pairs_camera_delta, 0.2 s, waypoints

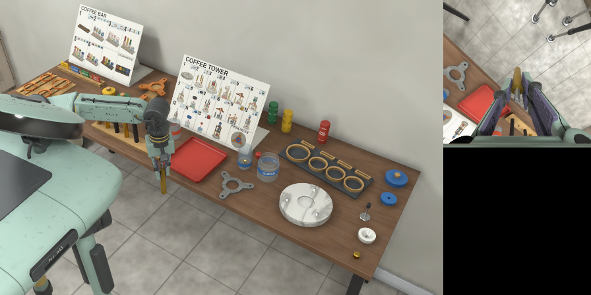R -197 79 1506, -2 74 67, -96 17 -22, 18. Base. Camera 1253, 2 -75 -66

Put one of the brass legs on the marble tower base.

position x=+29 y=+31 z=-30 rotation rx=-0.5 ry=+1.2 rz=+0.8 grip=-6
